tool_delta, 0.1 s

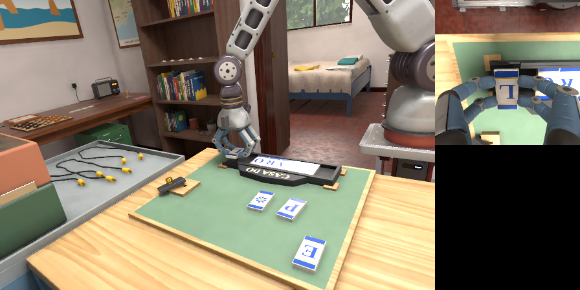R 19 331 759, 0 100 0, 82 0 -57, 31, tips 18 -24 130, 18 22 129, -18 23 129, -18 -24 130. Base. Camera 369, -4 36 93, 99 12 0

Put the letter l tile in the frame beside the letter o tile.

R501500504500500501486t500507497i500487495m500487494r500514495 B500500500
